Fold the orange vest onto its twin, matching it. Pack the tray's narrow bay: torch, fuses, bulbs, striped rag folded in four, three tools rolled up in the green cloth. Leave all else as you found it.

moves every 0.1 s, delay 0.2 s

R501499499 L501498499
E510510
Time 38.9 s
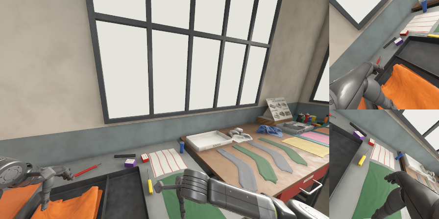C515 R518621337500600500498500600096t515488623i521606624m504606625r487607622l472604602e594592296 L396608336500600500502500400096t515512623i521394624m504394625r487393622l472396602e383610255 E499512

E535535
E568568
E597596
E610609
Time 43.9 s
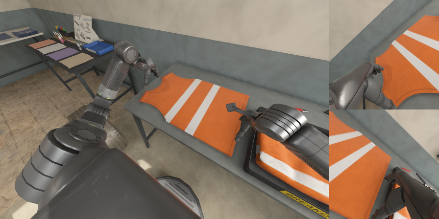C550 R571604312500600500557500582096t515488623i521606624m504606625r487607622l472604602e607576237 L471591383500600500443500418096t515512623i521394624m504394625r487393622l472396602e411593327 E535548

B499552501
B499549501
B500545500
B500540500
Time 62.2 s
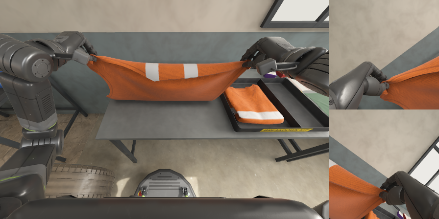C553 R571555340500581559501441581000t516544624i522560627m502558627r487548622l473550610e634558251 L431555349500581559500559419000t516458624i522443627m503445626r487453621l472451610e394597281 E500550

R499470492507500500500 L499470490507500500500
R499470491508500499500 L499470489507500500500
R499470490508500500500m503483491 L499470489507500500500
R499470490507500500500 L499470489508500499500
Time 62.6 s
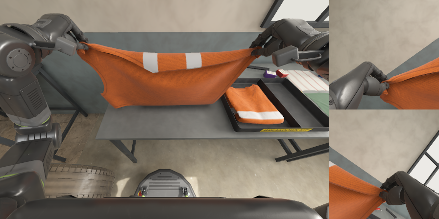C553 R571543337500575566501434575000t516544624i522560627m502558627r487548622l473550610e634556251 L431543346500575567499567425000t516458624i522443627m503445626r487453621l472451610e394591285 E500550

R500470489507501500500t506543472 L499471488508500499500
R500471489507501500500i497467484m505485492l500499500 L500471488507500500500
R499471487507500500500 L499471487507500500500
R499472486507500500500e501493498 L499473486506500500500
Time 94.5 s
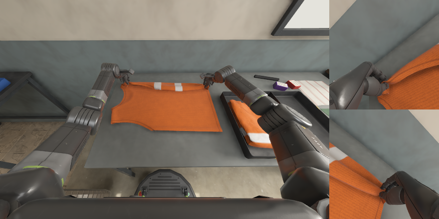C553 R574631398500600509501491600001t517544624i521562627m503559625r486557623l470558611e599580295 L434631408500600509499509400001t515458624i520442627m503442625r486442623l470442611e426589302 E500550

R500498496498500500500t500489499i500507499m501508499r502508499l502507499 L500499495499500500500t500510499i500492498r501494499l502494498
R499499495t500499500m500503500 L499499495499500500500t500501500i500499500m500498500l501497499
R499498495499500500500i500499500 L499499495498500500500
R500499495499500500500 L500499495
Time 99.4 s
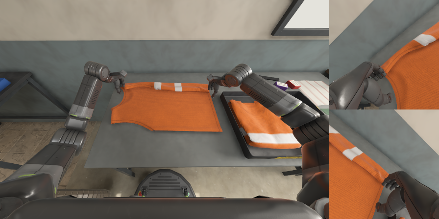C553 R573618370500600500501500600048t515515624i521579625m504579625r488579622l473582610e618575280 L433618377500600499499499400048t515485624i521422626m504421626r488421622l472419609e410602285 E500550

R498501453t500501500i500499500m500499500e521491472 L497501455t500498500i500503500m500501500
R498501450t501512498i500492499m500495499e520490471 L498502452500501500500t499505501i500499500
R498501450t500492501i500503500m500501500e518489471 L498502452m500499500
R499504449 L498504453
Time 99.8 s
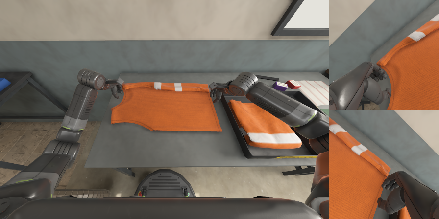C553 R572619353500600500502500600034t515525623i521573625m504575625r488576622l473578610e627572268 L432619361500600501499501400034t516475623i521428625m504425625r488423622l472422609e402609272 E500550

R499507450i500505501 L499507454t500501500i500499500
R499514452 L499514458
R499519455 L499519462
R499521461 L499522468
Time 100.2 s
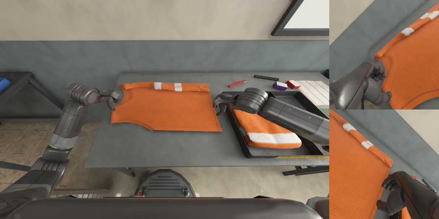C553 R572620335500600500502500600041t515520624i521575625m504575625r488576622l473578610e632569258 L432620345500600501499501400042t515482624i521425626m504424625r488424622l472422609e398611261 E500550

R499519469 L499520474
R500515478 L500516482
R500511485 L499512487
R500506492
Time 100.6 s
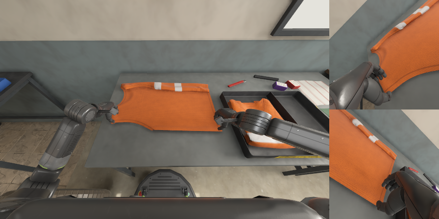C553 R572628320500600500502500600042t515519624i521576626m504575625r488576622l473578610e635567249 L432628332500600501498501400042t515481624i521425626m504424625r488424622l472422609e394614246 E500550

L500502498
hold
hold
hold
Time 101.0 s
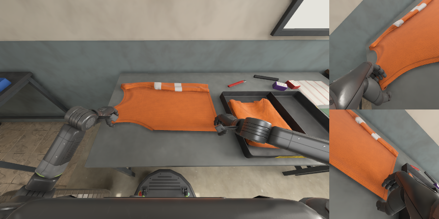C553 R572631316500600500502500600042t515519624i521576626m504575625r488576622l473578610e635566247 L431631328500600501499501400042t515481624i521425626m504424625r488424622l472422609e394614242 E500550

hold
R500500502 L500501502
hold
hold
L499500501
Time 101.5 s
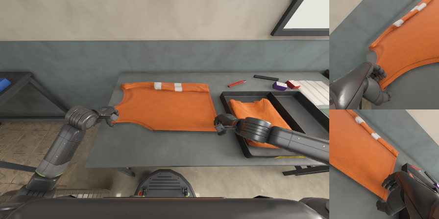C553 R572631316500600500502500600042t515519624i521576626m504575625r488576622l473578610e635566247 L432632328500600500498500400042t515481624i521425626m504424625r488424622l472422609e394615242 E500550

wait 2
R499501500 L499501500
R500505498 L498505499500499501500
R501508496 L497508499
R501509495500499500500 L497509499
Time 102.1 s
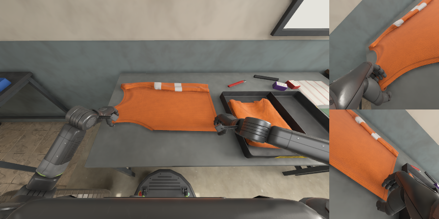C553 R572632316500600500502500600042t515519624i521576626m504575625r488576622l473578610e635567247 L431632329500600501499501400042t515481624i521425626m504424625r488424622l472422609e394615242 E500550

R501508496 L497507499
R500506497 L498505499
R500504499 L499504500
Ri500499500 L500504500
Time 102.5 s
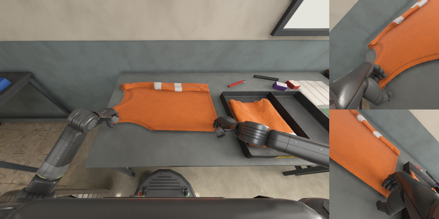C553 R572635314500600500501500600042t515519624i521576626m504576625r488576622l473578610e635567246 L430635328499600501499501400042t515481624i521425626m504424625r488424622l472422609e394615240 E500550

R500503500m499499501 Lm500501501
Ri500498500
hold
hold
hold
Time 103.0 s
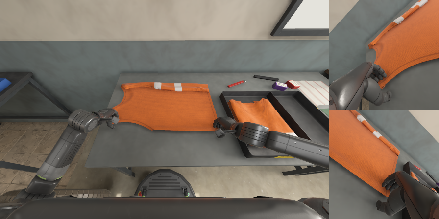C553 R572635315500600501501499600042t515518624i521575625m504575625r488576622l473578610e635567246 L430635328499600502499502400042t515481624i521425625m504425625r488424622l472422609e394615239 E500550

hold
L499504500m499500500
Ri501498499
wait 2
Ri500499500m500501500
Rt500504500i500496500m500495500r500494500l500497500 Lt500495500i500505500m500505500r500505500l500505500
hold
Rt500504500r500494500l500497500 Li500505500r500505500l500505500
Rt500503500i500497500m500496500r500494500l500497500 Lt500496500i500505500m500504500r500505500l500505500
Rt500503500m500496500r500494500l500497500 L500503499t500496500i500505500m500504500r500506500l500505500
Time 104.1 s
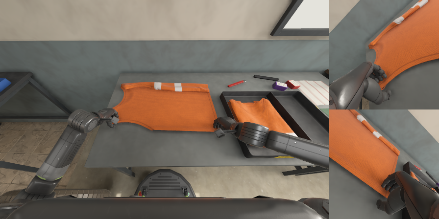C553 R572635315500600501501499600034t515522624i521572625m504571625r488571622l473575610e635567246 L430635329499600502499502400033t515477624i521429625m504429625r488429622l472427609e394615239 E500550

Rt500503500i500497500m500496500r500494499l500496500 Lt500496500i500505500m500504500r500506500l500505500
Rt499503501i500497501m500496501r500494499l500496500 Lt500496500i500506500m500504501r500506500l500505500
Rt499503501m500496501r500494500l500496500 Lt500496500i500506500m500504501r500506500l500505500
Rt500504500i500497500m500495500l500495500 Lt500496500i500506500m500504500r500506500l500505500
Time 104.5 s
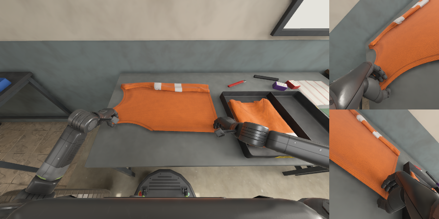C553 R572635315500600501501499600028t516525624i521569625m504568625r488564622l473572610e635567246 L430635328499600502499502400025t515473624i521433626m504433625r488435622l472433609e394615239 E500550

Rt500506500i500495500m500494500r500495500l500495500 L500504499t500496500i500506500m500505500r500506500l500505500
Rt500506500i500495500m500495500r500494500l500494500 Lt500496500i500507500m500505500r500506500l500505500
Rt500506500i500496500m500495500r500494500l500494500 Lt500496500i500507499m500505500r500506499l500505500
Rt500506500i500495500m500495500r500494500l500494500 Lt500495500i500508499m500505500r500506499l501505500
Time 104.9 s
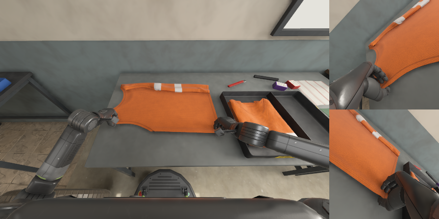C553 R572635315500600501501499600018t515530625i521564625m504563625r488558622l472565610e635567246 L430635329499600502499502400015t515468624i521439626m504438625r488442622l472439609e394615239 E500550

Rt500506499m500495500r500494499l500494500 L500503499t500495500i500507499m500505500r500506500l501506500
Rt500506499i500496500m500495500r500494499l500494499 L500503499t500494500i500506500m500504501r500505500l500505500
Rt500506500i500495500m500495500r500495500l500494499 L500504499t500494499i500506499m500504500r500504500l500505500
Ri500495500m500495500l500494500 Lt500492499i500507498m500505500l500504500
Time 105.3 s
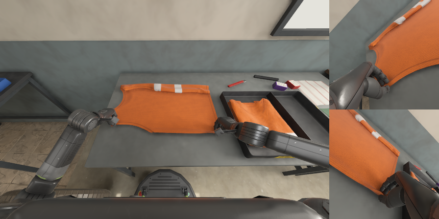C553 R572635315500600501501499600005t515537624i521558625m504557625r488550622l472556609e635567246 L430635328499600501499501400004t515465625i521446626m504445625r488450622l472447609e394615239 E500550

Rt500506500i500494500m500494500l500495500 L500504499i500503499m500506500
Rt500508499i500493499m500499499l501496500 Lt500496499m500506500
Rt500504499i500492499 Lt501487496i499507498m500503498
Rt500512495i499493497m500495498 Lt503469487i498516493m501507495
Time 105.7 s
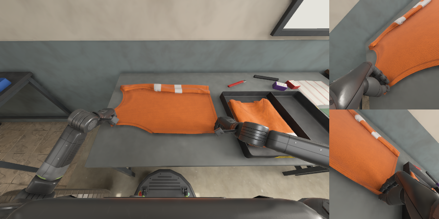C553 R572635315500600501501499600001t515538626i521555627m504554626r488547622l472550609e635567246 L430635328499600502499502400001t515464626i521448626m504449626r488453622l472451609e394615239 E500550

Rt502530487i498484493m501490497 L500503499t506455475i497525488m501511493
R500503499t505545475i498476488m501486494 L500503500t508451470i498528485m501513493
Rt507549469i498472485m501486492 Lt508453470
Lt507459473
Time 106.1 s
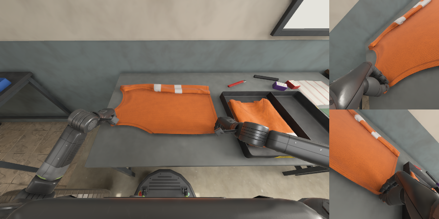C553 R572635315500600501501499600000t515539625i520555626m504552626r488547622l473549609e635567246 L430635328499600501499501400000t515457624i520450626m502449625r488453622l472451609e394615239 E500550

hold
Rt507546470 L500504500
hold
L500503500
R499502500
hold
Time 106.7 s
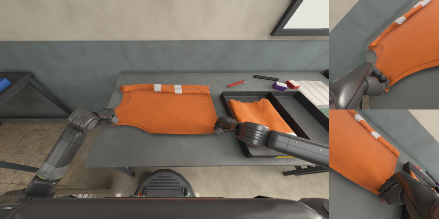C553 R572635315500600501501499600000t516542625i522555626m506553626r488547622l473549609e635567246 L430635328499600501499501400000t516455624i522450626m507448626r488453622l472451609e394615240 E500550

R499503500
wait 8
L500504500
hold
hold
hold
R499500500 L500502501
R499498500 L500500501
R499495501 L501498501498500499500
R500492501499500499500i497472486 L501495501
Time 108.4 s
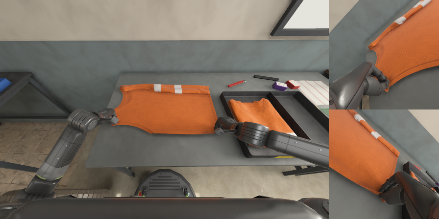C553 R572635315500600501501499600000t516542625i522555626m506553626r488547622l473549609e635567246 L430635328499600501499501400000t516455624i522450626m507448626r488453622l472451609e394615240 E500550

R500489502 L500492502
R500487503499500500500 L500489502
R500485504 L500489503
R500485504i497472485 L500489504
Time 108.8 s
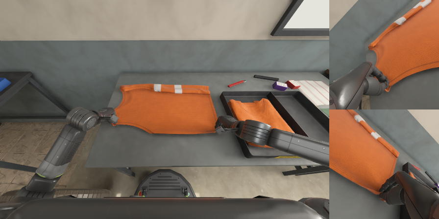C553 R572632314500600500501500600000t515542625i521555626m506553626r488547622l473549609e636566246 L430633328500600499499499400000t516455624i522449626m507448626r488453622l472451609e394615241 E500550

R499486506 L499490504
R499487507 L499491504
R500489508 L500493504
R500491507 L500495504
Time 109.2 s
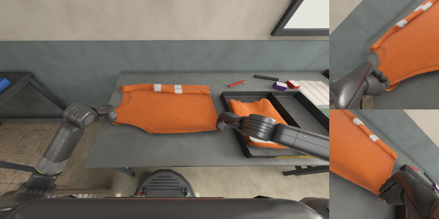C553 R572626316500600499501501600000t516542625i522555626m506553626r488547622l473549609e636564247 L430629330500600499499499400000t516455624i522449626m507448626r488453622l472451609e394614245 E500550

R500493506 L500496503
R500495504 L500497503
hold
hold
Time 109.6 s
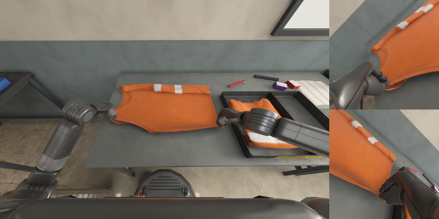C553 R572623319500600499501501600000t516542625i522555626m506553626r488547622l473549609e636564248 L430627331500600499499499400000t516455624i522449626m507448626r488453622l472451609e394613247 E500550

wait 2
R500498502 L499498501
R500495504 L499496503499500500500
R500492507 L500493505
R499490509 L500492506499501500500
